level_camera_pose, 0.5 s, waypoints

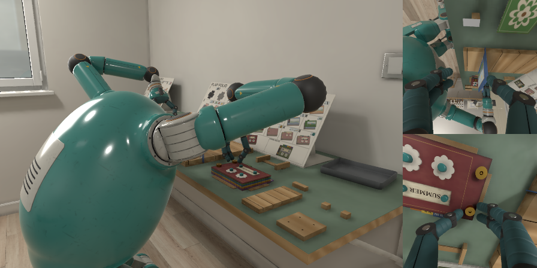R 123 333 1003, 0 100 2, -76 -1 65, 24, tips 0 -21 145, 12 20 147, -12 20 147. L -149 230 1218, 34 77 -54, 85 0 53, 62, tips 0 40 146, 12 -39 147, -12 -39 147. Base. Camera 378, 0 24 97, 100 0 0
R531583501500600502424499565024t500500500i500500500m500500500 L463558555534577446585500553062t500500500i500500500m500500500 B500500500

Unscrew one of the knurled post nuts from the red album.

R531584501500600502422499562011t500506501i500492500m500492500 L463557554534577446585500553063
